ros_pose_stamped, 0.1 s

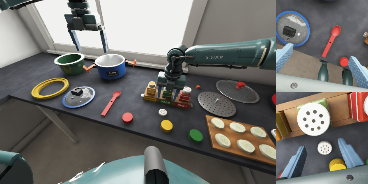R 486 -87 83, 0 0 -100, -18 -98 0, 63. L 540 263 280, 0 1 -100, 0 -100 -1, 110. Base. Camera 112 10 440, 73 9 -67, 12 -99 0
right_pose: {position: {x: 0.4857, y: -0.0868, z: 0.0829}, orientation: {x: -0.996, y: 0.089, z: 0.001, w: 0.000}}
right_gripper: {position: 0.0630}
left_pose: {position: {x: 0.5399, y: 0.2625, z: 0.2799}, orientation: {x: -1.000, y: -0.001, z: -0.002, w: 0.003}}
left_gripper: {position: 0.1100}
base: {forward: 0.0000, left: 0.0000, turn_left: 0.000}

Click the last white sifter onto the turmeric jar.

right_pose: {position: {x: 0.4567, y: -0.0802, z: 0.0524}, orientation: {x: -0.996, y: 0.089, z: 0.002, w: 0.001}}
left_pose: {position: {x: 0.5399, y: 0.2627, z: 0.2795}, orientation: {x: -1.000, y: -0.001, z: -0.002, w: 0.003}}
base: {forward: -0.0001, left: -0.0001, turn_left: 0.000}
